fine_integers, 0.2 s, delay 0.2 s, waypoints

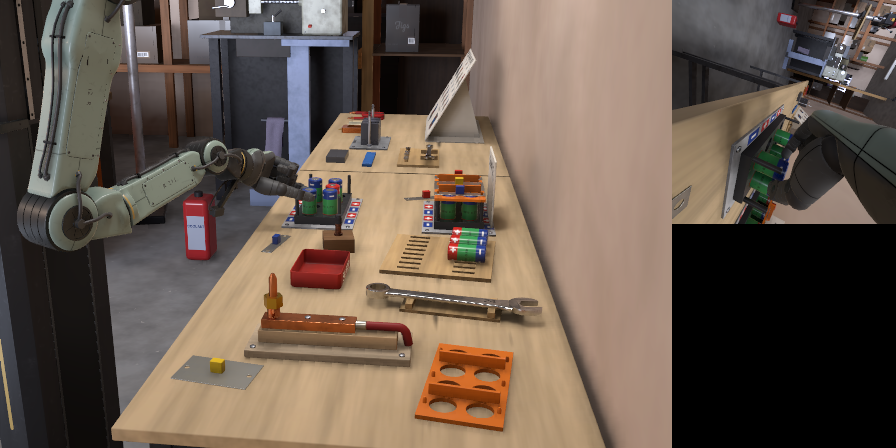R 241 408 68, 80 46 -38, -51 86 -4, 26, tips 20 25 149, 19 87 150, 8 53 80, -13 50 72. Base. Camera 916 -1054 513, -36 88 -31, 92 38 0
24084,40764,6789,-5439,19019,3128,2565,1992,2524,14856,1938,8662,14987,812,5337,7961,-1344,5031,7199,0,0,0

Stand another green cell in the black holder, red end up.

23900,40682,7178,-5439,19017,3129,2377,1967,2653,14853,1969,8639,14951,813,5324,8668,-1344,4931,7786,4,-1,-1
